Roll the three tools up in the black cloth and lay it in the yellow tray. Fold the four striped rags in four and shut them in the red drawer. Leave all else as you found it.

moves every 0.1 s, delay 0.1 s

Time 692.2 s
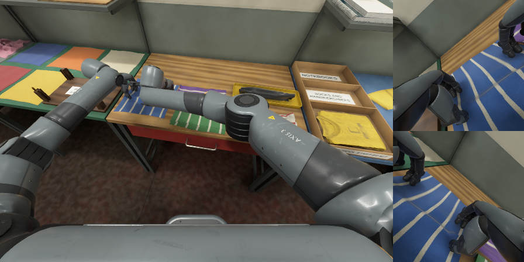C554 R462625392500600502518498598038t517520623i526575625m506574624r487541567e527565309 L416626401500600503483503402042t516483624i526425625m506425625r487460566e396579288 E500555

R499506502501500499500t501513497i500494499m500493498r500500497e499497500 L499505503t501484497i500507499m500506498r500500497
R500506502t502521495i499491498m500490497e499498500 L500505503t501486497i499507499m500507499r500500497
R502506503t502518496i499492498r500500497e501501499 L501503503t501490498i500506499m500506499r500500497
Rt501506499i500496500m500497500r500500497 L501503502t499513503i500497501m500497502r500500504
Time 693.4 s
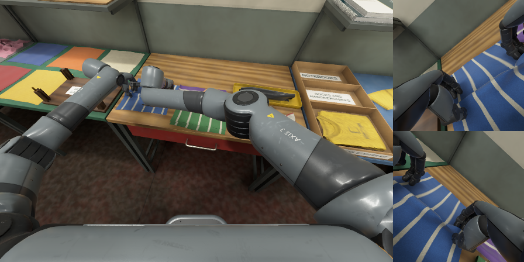C554 R462625393501600504517496598012t517535622i525564624m506564624r487541560e527563310 L417626403500600504483504402032t517477623i526429624m506429624r487460566e397579289 E500555

hold
Rr500500502
Lt500501500
L499505500501500500500t500493499i500503500m500503499r500500499
Rt500495501r500500501 L499505500502500499500t501488498i500505499m500506498r500500497
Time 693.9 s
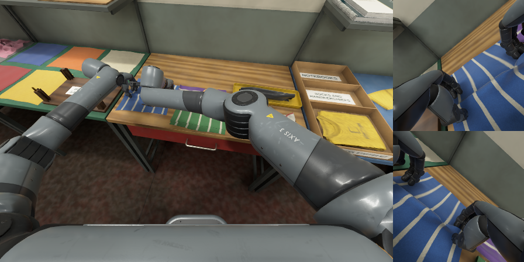C554 R462625393501600504518496598012t517535622i525564624m506563624r487541564e527563310 L416626402500600504483504402034t517479623i526429624m506429624r487460566e397579289 E500555

R499505499 L499505501502500499500t501481496i499508498m500508497
L500505502502500500500t501484496i499508498m500507498r500500497
R500505500r500499501 Lt499508502i500497501m500496502r500500503
Lt499516504i501494502
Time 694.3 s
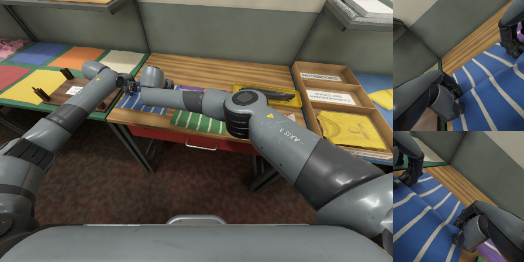C554 R462625393501600504518496598013t517534622i525564624m506563624r487541564e527563309 L417627402501600506483506402009t518463620i525437623m506437622r487460563e397580288 E500555

R500505499 Lt499518504i501493502
Lt499515503i500498501
Lt499513502
Lt499512502
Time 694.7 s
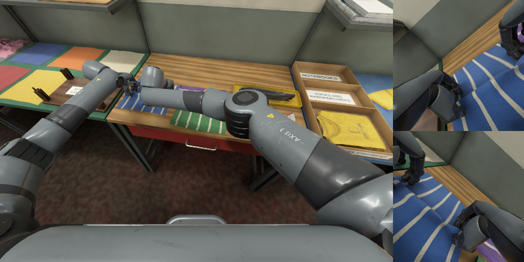C554 R462625393501600504517496598014t518534622i525565624m506563624r487540565e527563310 L417626403501600507483507402026t517473623i526430625m506431624r487460567e397580288 E500555

Lt500503501i500502500m500501500
R499505500500500500500t499494501i500502500m500503500r500500501 L498506499500500500500
R499505500501500500500t499493501 Lt500498499i500502499
Ri500502500m500503500r500500501 L499507500501500499500t501492498i500504499m500502499r500500499
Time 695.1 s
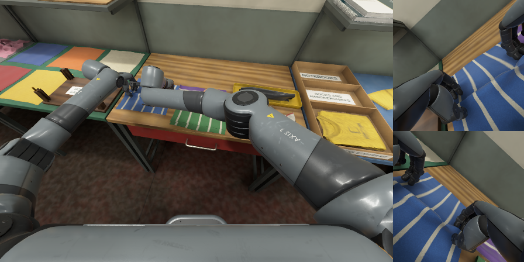C554 R462625393501600504518496598014t518534622i525565624m506564624r487540565e527563310 L417626403501600507483507402028t517476624i525432625m506432624r487460567e396580288 E500555

R499505500501500500500t500496501m500500501 L499506501t501487497i500506498m500505498r500500497
R500505501501500499500t500501501i500498500m500497500 L500506502501500500500t502482496i499508498m500507498
R500505501501500499500t501508499i500494499m500494498r500500497 Lt501488497i500505499m500505499r500500497
Rt502515496i499491498m500492497 Lt501490497i500505499m500505499r500500497
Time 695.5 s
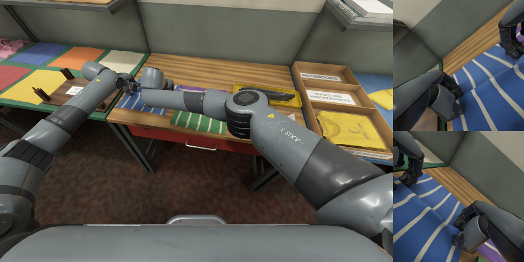C554 R462625394501600506518494598017t517532622i525566624m506565625r487540566e528563310 L417626403501600508483508402010t518464621i525439623m506437623r487460564e396581287 E500555

R501505501501500500500t502515495i499492498m500493497r500500497 Lt500493498i500505499m500505499r500500497
Rt501510496i500494498m500494498r500500497 L500502501501500500500r500500497
R500503500501500500500t501507498r500500497 Lt500494498i500505499m500504499r500500497
Rr500500497 Lt501493498i500506499
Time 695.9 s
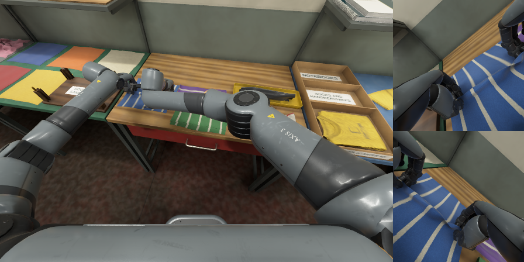C554 R462626394501600507517493598000t518543620i525559623m506558622r487540562e528563310 L417627403502600509483509402000t518457620i525442623m506442622r487460561e396581287 E500555

Rt501508498i500495499m500495499r500500497 Lm500503500r500499498
Rt501508497 Lt501492497i499507498m500504499r500499498
R501503501i499493499m500494498r500501498 Lt501491497i499508498
R501503501500500499500t501509497 Lm500504499r500499499
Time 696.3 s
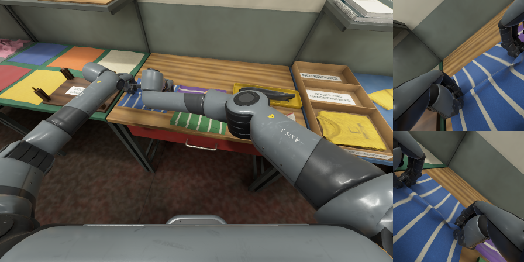C554 R462626394501600508517492598000t518543620i525560623m506558623r487540559e528564310 L417627403502600510483510402000t518457620i524442623m506444622r487459558e396581287 E500555

Rm500494498r500501499
Ri499493498m500494498r500501499 Lt501489496i499508497m500505498r500499499
Rt501511496m500493497r500501499 Li499509497
Ri499492497r500501499
L499503501
Rr500501500 Lm500505498
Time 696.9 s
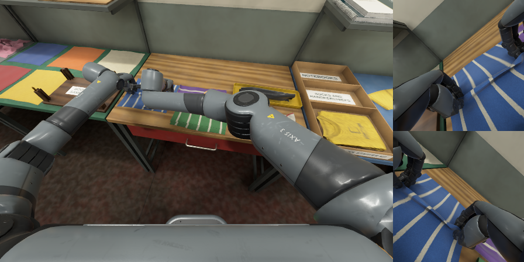C554 R462626394502600508517491598000t518542621i525559624m506557623r486542556e528564310 L417626403502599510483510402000t518457621i524443624m506445622r486457556e396581287 E500555

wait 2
R500501500 L500501500499501500500
R501499500499501500500 L499498500
R501494500499502500500 L499493500499502500500
R500489498500502500500 L500488499499502500500
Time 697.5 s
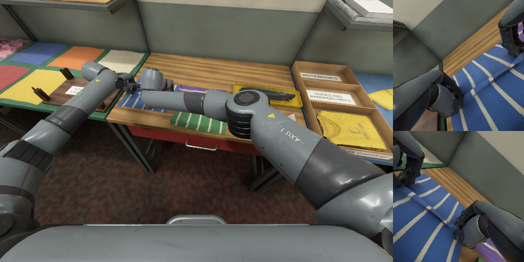C554 R462625393502600507518492598000t518542621i525559624m506557623r486543557e528563309 L417626403502600509482509402000t518458621i524443624m506445623r486457556e396580286 E500555

R500486497500502500500 L500485498498502501500
R500485497499501500500 L499483497t501488496
R499484496498500501500 L499483496498500500500
R499483494 L499483494i499509497m500505498
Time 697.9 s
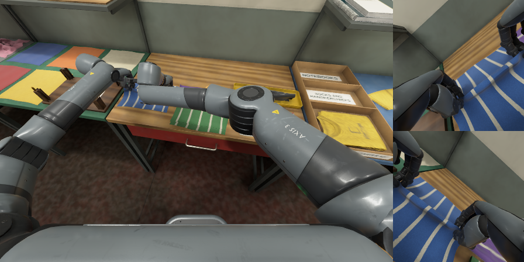C554 R462619392501600507520493598000t518542621i525559624m506557623r486543557e529561310 L416619402501600507479507402000t518457621i524443624m506445623r486457556e395578287 E500555

R499481493498500500500 L499481493499500500500i499510497
R499480492498499500500e506488505 L498481490498499501500t501488495
R499479490498499500500 L498480488i499511496m500506497
R498479488498499500500 L499479487498499500500
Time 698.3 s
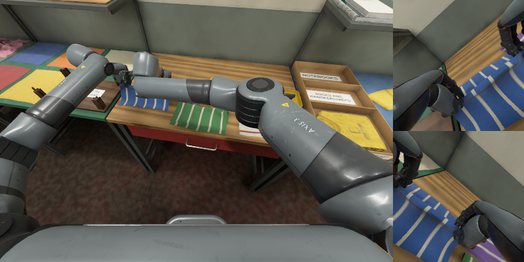C554 R461611389501600504520496598000t518542621i525559624m506557623r486543557e533557312 L416611398501600504480504402000t517457621i524443625m506445623r486457556e392575286 E500555

R498479487498499500500 L498479486497499500500
R499479485497499500500 L498479484t502487495
R498479483 L498479482498500500500
R497479481498500501500 L497479480497500500500
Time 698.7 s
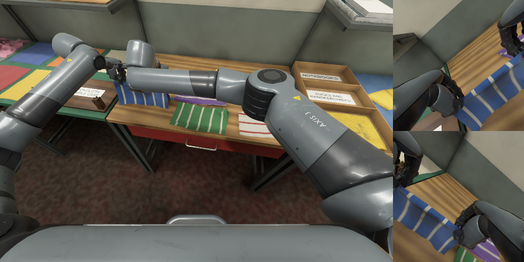C554 R461602383500600501518499598000t518542621i525559624m506557623r486543557e537553314 L415602391500600501482502402000t517457621i524443625m506445623r486457556e388572282 E500555

R496480478498499501500e507491503 L495480477497499501500
R496482477497499500500e505490502 L495482475
R496486474e505494501 L496487473498500500500
R496491471498500500500e505498501 L495492471497500500500e486488479
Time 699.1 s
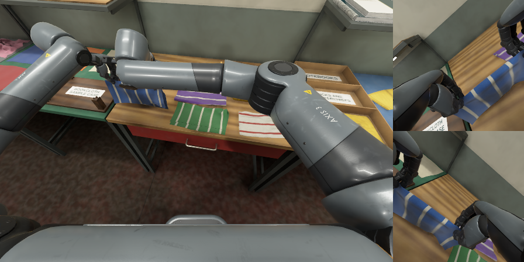C554 R459593373499600498518502598000t518542621i525559624m506557623r486543557e540549315 L413594381499600499482499402000t517457622i524443625m506445623r486457556e382567276 E500555

R496496470497500500500e503499501 L495496470497500500500
R495499470 L495498469498500500500
R495500470498500500500 L494500469498500500500
R495500470498500500500 L494501470498500500500
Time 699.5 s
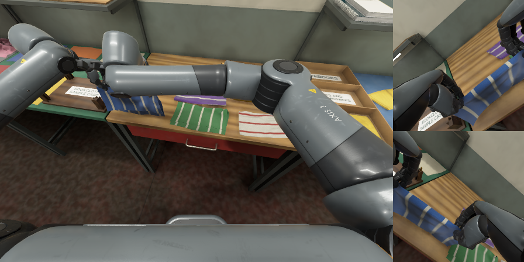C554 R456592360499600495517505598000t518542621i525559624m506557623r486543557e542549315 L411592367499600496483496402000t517457622i524443625m506445623r486457556e376563265 E500555

R495501472498500500500 L495501472498500500500
R496502474498500500500e500497500 L495502474497500500500
R496505476497500500500e499489501 L496506477497500500500
R497509480e500496500 L497510481497500501500
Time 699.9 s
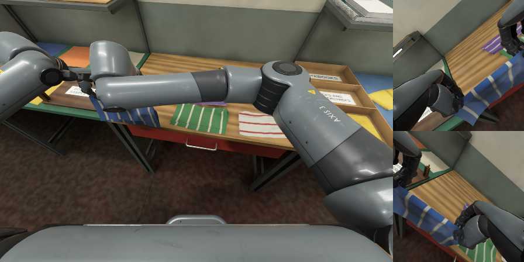C554 R454592348499600493518507598000t518542621i525559624m506557623r486543557e542550315 L409593355499600493483493402000t517457622i524443625m506445623r486457556e372558253 E500555

R498514487497500500500e501506499 L497514487497500501500
R499517493496500501500e501509499 L498516493497500501500
R500518499495500501500e502510499 L500519499495500501500
R501517504495500501500e501507500 L501518504495500501500
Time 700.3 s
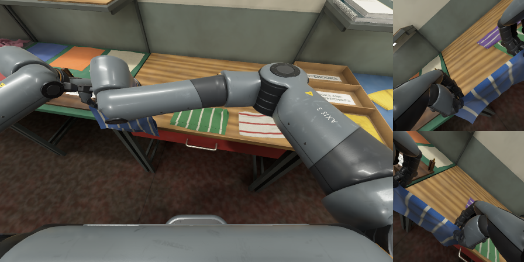C554 R453599342498599488517512598000t518542621i525559624m506557623r486543557e542551316 L408600350498599488483488402000t517457622i524443625m506445623r486457556e372558248 E500555

R502516509496500501500 L502515509495500501500
R503513513496500502500 L502512513496500500500
R503510515496499503500 L503509515496500500500
R503508516497499503500 L503508516497500501500
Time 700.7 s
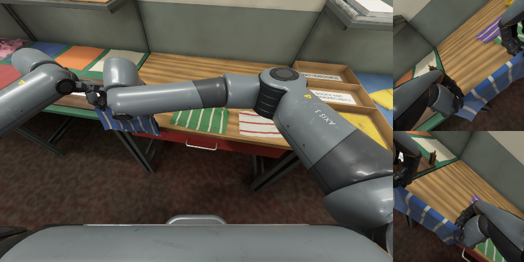C554 R454604346496598481517519597000t518542621i525559624m506557623r486543557e543553315 L408605354497598481483481403000t517457622i524443625m506445623r486457556e373561255 E500555

R504506517498500503500 L503507517498500501500
R504506517498500503500 L503507517497500501500
R503507517498500503500 L504507517497500501500
R504508518498500503500 L504508518498500500500
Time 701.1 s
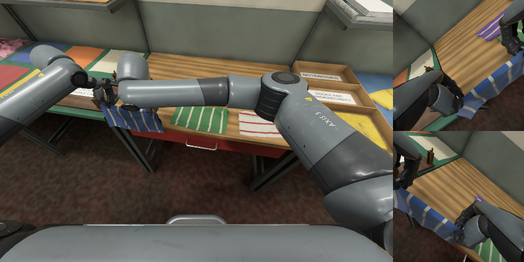C554 R455608354492597477515524596000t518542621i525559624m506557623r486543557e544555315 L410608362496597476483476404000t517457622i524443625m506445623r486457556e377565264 E500555

R504508518498499504500 L503508518498500500500
R504509518498499504500 L503508517497500501500
R504509518498500504500 L503509517497500501500
R503508518498500504500 L503509518498500501500
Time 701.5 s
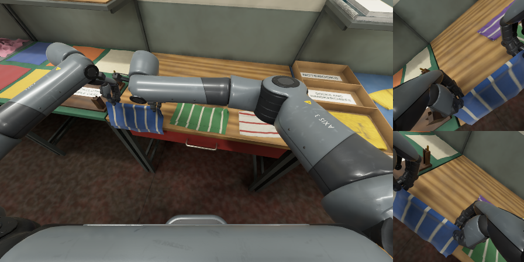C554 R457612361487596474513528595000t518542621i525559624m506557623r486543557e545558315 L411612369495596472483471406000t517457622i524443625m506445623r486457556e381568274 E500555

R503508518498500503500 L503508518498500501500
R504509517498500503500e499500499 L504507518498500500500
R504508517499500504500 L504508518498500500500
R504507518499500504500 L503508518
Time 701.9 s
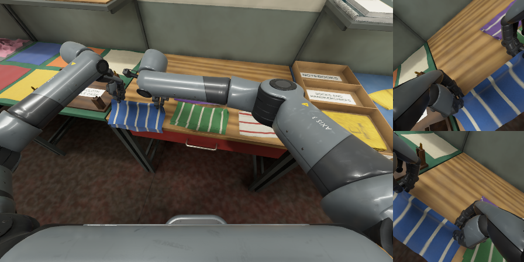C554 R458616369482594471511532594000t518542621i525559624m506557623r486543557e545559314 L413616377495595468483468407000t517457622i524443625m506445623r486457556e388571282 E500555

R503508517499500503500 L503507517499500501500
R503507517499500503500 L503507517498500501500
R503507517499500503500 L503507517
R503506516499500503500 L504506516499500501500
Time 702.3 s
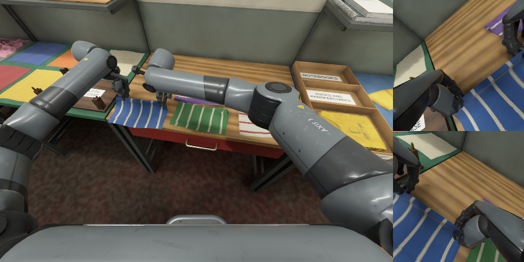C554 R460619377477592469509534593000t518542621i525559624m506557623r486543557e543561314 L414620385494593465484464408000t517457621i524443625m506445623r486457556e395571291 E500555

R503506516 L503506516499500501500
R503506515500500502500 L503505515499500500500
R502504511500500502500 L502504511
R502502507500501502500 L502503507
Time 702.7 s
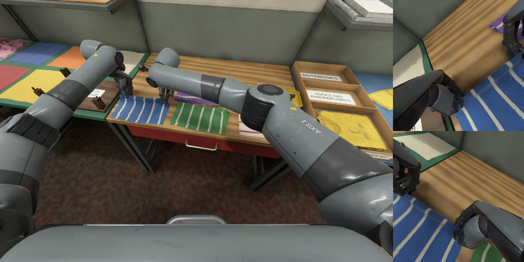C554 R461622383474591467508536593000t518542621i525559624m506556623r486543557e538561313 L415622391494593463484463409000t517457621i524443625m506445623r486457556e402570298 E500555

R501501504 L501501503500500501500
L500499501
hold
hold
L500500500t501489496i499510497m500505498
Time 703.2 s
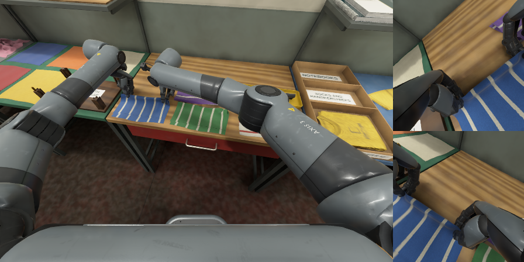C554 R461622385473591468508536593000t518542621i525559624m506556623r486543557e537562312 L415623393493593463484462409000t517457621i524443625m506445623r486457556e405570300 E500555

Rt501511496m500494498 Lt501491496i499509497
Rt500509497i499494498m500495498 L500500501499500500500t501494498i499507498m500503499r500501502
R500500501t500508497m500496498 L500501501t500502501i500501499m500498501r500501505
R500500502500499500500t500504499i500496499m500498499r500499502 L501501502t500508502i500497500m500495502r500500507
R500500502t499496501i500500499m500502500r500498506 L501500503t499508502m500496501r500500507
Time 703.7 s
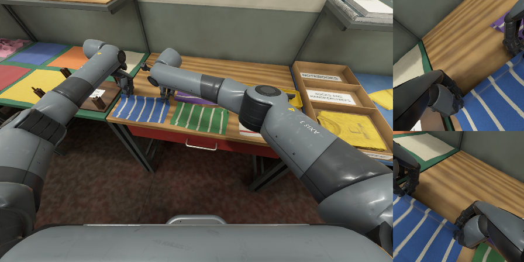C554 R461622385473591468508536593000t518542621i525559624m506556623r486543557e537562312 L415623393493592462484462409000t517458622i524443625m506445624r487458558e405569301 E500555

R500499502t499490502i500503501m500506501r500499507 L501499503499500500500t499509501i501495500m500495500r500501505
R501499503t499490502r500499506 L501498504t500503500i500498500m500498500r500502503
R501497504501500500500t499491501i500505501m500505501r500499505 L501497505t500504500i500496500m500496500
R501494504502500500500t500496500i500502500 L502495505t500502500i500498500m500498500
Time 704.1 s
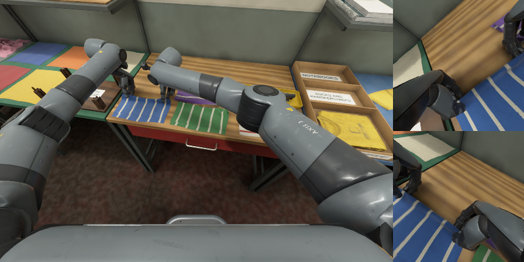C554 R461622386473591467508536593011t517534623i525561625m506561624r487541564e535561312 L415623395493592461484461409012t517467624i525439625m506439624r487459566e408568303 E500555

R502490503504500499500t500496500i500504500m500503500 L502491505501500500500t500504500i500496500m500496500
R503487501506499498500t500498500i500502500 L501488504503500500500t500502500i500498500m500498500
R503484499508498497500t500496500i500504500m500504500 L501484502507500499500t500504500i500496500m500496500
R505482498510496495500t500498500i500502500m500502500 L501481499511500498500t500502500i500498500m500498500
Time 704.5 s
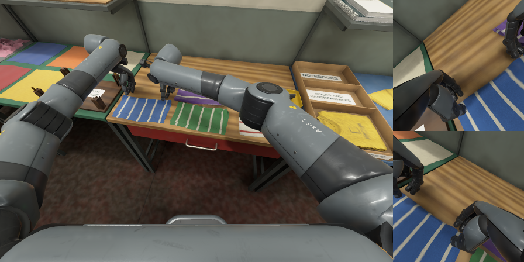C554 R462618388475593473507530595020t517529623i525565625m506565624r487540567e538560313 L416619397493593463484462409019t517471624i525436625m506436625r487460566e409567304 E500555

R508481496512494494500t500496500i500504500m500504500e523490506 L501481496514500497500t500504500i500497500m500497500
R512482494511493493500m500502500 L503483492516500497500t500502500
R520485492509490493500t500496500i500504500m500504500 L507486484516502497500t500503500i500497500m500497500
R529488489508488493500t500498500i500502500m500502500 L512488476514504497500e469508461
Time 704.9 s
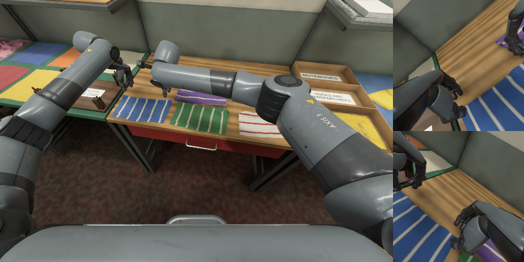C554 R466611387485598487502514599028t517525623i526569625m506569624r487540567e548557315 L417612396497598483483482403025t516474624i525432625m506432625r487460566e397570294 E500555

R536490487507487494500t500496500i500503500m500504500 L516490470514505496500e471506459
R539491485506486495500t500497500m500502500 L518492465513505496500
R541494484505485495500t500496500i500503500m500503500 L518495463513506496500
R541495485503484496500e550492486 L519497462514506496500t500501500
